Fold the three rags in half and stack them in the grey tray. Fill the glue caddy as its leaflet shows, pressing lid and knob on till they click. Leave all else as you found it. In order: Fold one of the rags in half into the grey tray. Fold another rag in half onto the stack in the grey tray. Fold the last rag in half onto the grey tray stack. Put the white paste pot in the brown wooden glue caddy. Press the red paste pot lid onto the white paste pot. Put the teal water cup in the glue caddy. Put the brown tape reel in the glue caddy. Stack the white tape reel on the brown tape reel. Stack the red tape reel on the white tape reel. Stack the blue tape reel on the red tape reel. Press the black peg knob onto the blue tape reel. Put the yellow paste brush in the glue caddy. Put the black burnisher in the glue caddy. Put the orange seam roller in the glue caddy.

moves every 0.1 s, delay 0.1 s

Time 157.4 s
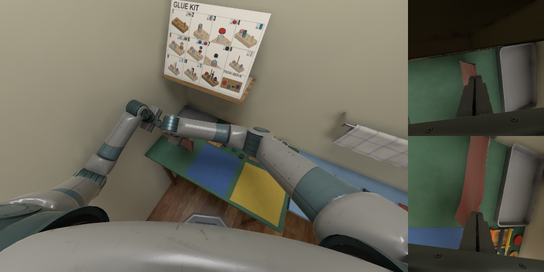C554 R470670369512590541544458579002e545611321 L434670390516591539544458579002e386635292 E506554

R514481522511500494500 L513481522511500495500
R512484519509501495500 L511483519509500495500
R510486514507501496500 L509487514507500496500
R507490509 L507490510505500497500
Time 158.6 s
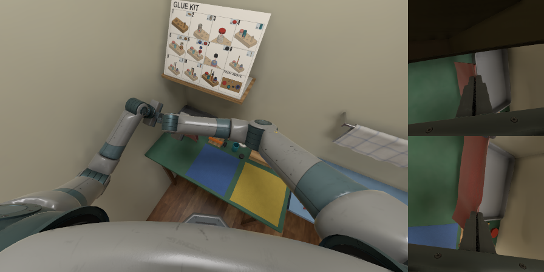C554 R476662379519582554540443572002e546604325 L439662399523582552540443572002e388636292 E506554

hold
hold
R503499502500500499500 L502499502501500500500
R505499505501500499500 L504499505
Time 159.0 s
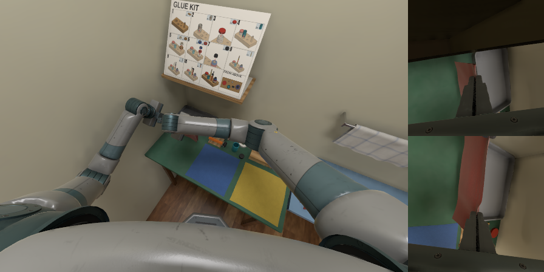C554 R476662379519582554540443572002e546604325 L439662399523582552540443572002e388636292 E506554

R508499511502500498500 L508499511503500499500
R512499517503500498500 L510498517503500499500
R515499522504500498500 L513498522505500498500
R516499526505500498500 L515498526505500498500e515498515
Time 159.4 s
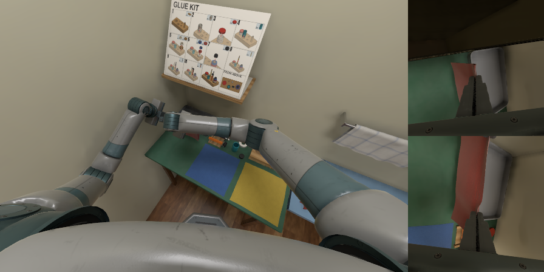C554 R478662382521580556539441571002e546604325 L441662403524581554539441571002e390636294 E506554

R518499528505500497500 L517499528505500498500e516498515
R518499529506500497500 L517498529505499497500e517498517
R518499529505500497500 L517499529506499497500
R518499529506500497500 L516499529506500497500
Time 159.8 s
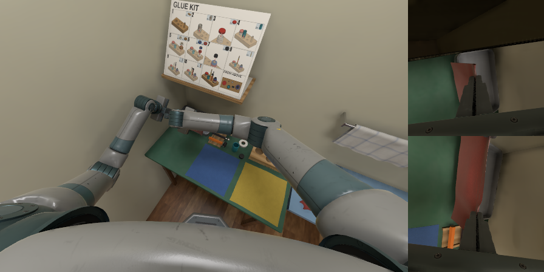C554 R483662392523577560537436567002e548602326 L446662412527577558538436567002e396636299 E506554

R518499528505500497500 L516499528506500498500
R517500527505500497500 L516499528505500498500
R517501527505500498500e500494503 L516500527505499498500
R517502527505500498500 L516502527505500498500
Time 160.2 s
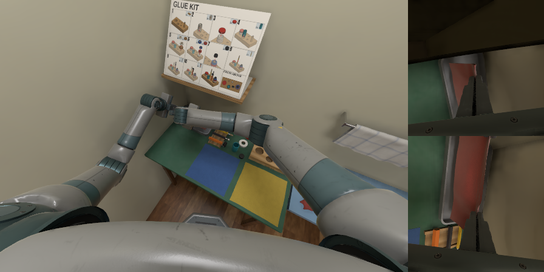C554 R488662402526572564535431564002e549601327 L452662422529572563535431563002e402635303 E506554

R517504526504500498500 L515504526505500498500
R516505525504500498500 L515505525504500498500
R515506524504500498500 L514505525504499499500
R515506524504500498500 L515505525504499499500
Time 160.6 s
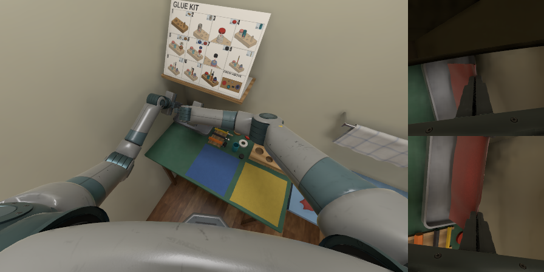C554 R494664411527568568533427560002e549599327 L457664432531568566533427560002e408634308 E506554

R515506523 L514506523503500499500
R514506522503500499500 L513505522503500499500
R513506521 L512505520502500499500
R512506519502500499500 L511504519
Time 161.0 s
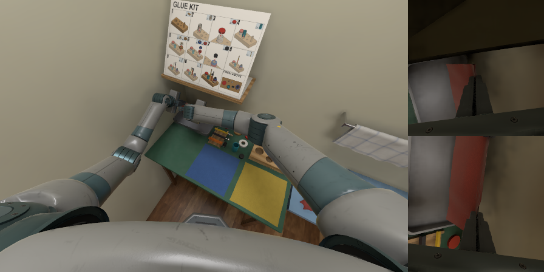C554 R499667421529565570531424557002e548600327 L462667441532565569532424557002e415632313 E506554

R512505517 L511504517
R510505515 L510504516501499500500
R510505514 L509505515
R509505513 L508504515
